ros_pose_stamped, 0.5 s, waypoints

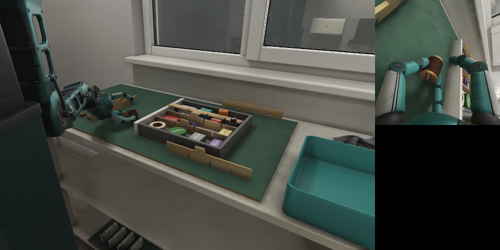R 489 -21 47, 67 -61 -42, -42 -79 46, 47, tips 0 -30 152, 31 18 153, -26 15 155. Base. Camera -342 -352 407, 89 10 -43, 12 -99 1
pose: {position: {x: 0.4893, y: -0.0214, z: 0.0469}, orientation: {x: 0.839, y: -0.086, z: 0.434, w: 0.316}}
gripper: {position: 0.0472}
thumb: {thumb_x: 0.0000, thumb_y: -0.0297, thumb_z: 0.1521}
index: {index_x: 0.0313, index_y: 0.0181, index_z: 0.1526}
middle: {middle_x: -0.0259, middle_y: 0.0149, middle_z: 0.1548}
base: {forward: 0.0000, left: 0.0000, turn_left: 0.000}

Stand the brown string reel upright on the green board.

pose: {position: {x: 0.4888, y: -0.0218, z: 0.1095}, orientation: {x: 0.867, y: -0.098, z: 0.399, w: 0.282}}
gripper: {position: 0.0331}
thumb: {thumb_x: 0.0000, thumb_y: -0.0242, thumb_z: 0.1505}
index: {index_x: 0.0313, index_y: 0.0185, index_z: 0.1527}
middle: {middle_x: -0.0192, middle_y: 0.0111, middle_z: 0.1529}
